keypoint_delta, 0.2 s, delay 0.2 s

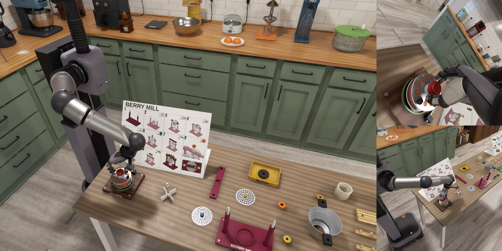R -302 826 689, 0 100 0, -99 0 16, 40, tips 13 13 104, 20 66 106, 5 66 105, -8 34 55. Base. Camera 921, -1 64 77, 100 1 0

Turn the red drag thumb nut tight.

R500499499484500558515499443t500500500i500500500m500500500r500500500
